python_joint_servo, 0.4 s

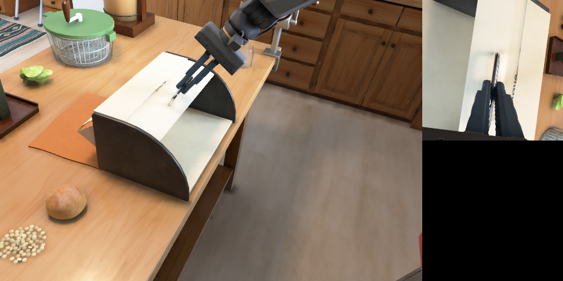R joints 36 36 93 50 44 15, 682 -300 202, 54 26 -80, 83 0 56, 8. Torso joints 710. Camera 367 453 702, 22 -74 -64, -93 -36 10
arm.servo_j([0.629, 0.621, 1.618, 0.869, 0.772, 0.257])
arm.gripper.move(0.008)
torso.move(0.710)

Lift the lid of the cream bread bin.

arm.servo_j([0.582, 0.696, 1.454, 0.792, 0.797, 0.398])
arm.gripper.move(0.007)
